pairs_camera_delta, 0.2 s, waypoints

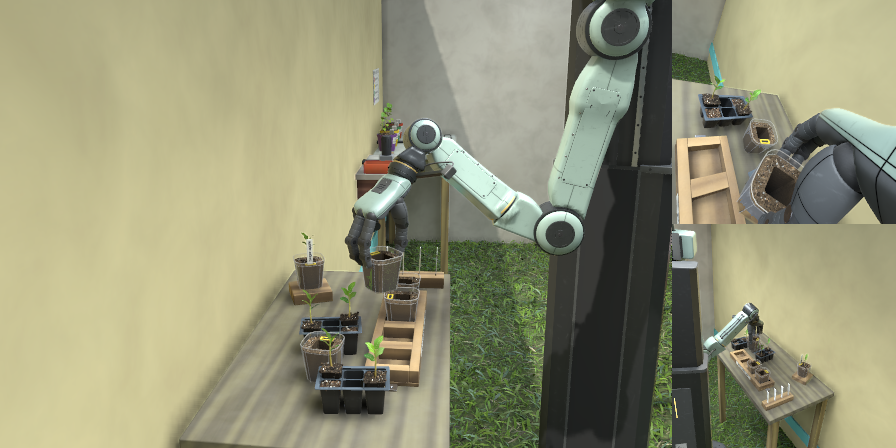R 95 64 1335, 2 96 28, -83 17 -52, 69, tips 19 13 149, 31 100 150, 8 100 150, -14 52 68. Base. Camera 633, -3 -96 -27

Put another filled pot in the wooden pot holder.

position x=+4 y=+12 z=-46 rotation rx=-1.1 ry=-18.1 rz=-5.7 grip=-15 thumb thumb_x=+1 thumb_y=+8 thumb_z=-1 index index_x=-1 index_y=-4 index_z=+0 middle middle_x=+0 middle_y=-4 middle_z=-1 ring ring_x=+0 ring_y=-1 ring_z=+1 | base forward=+0 left=+0 turn_left=+0.0
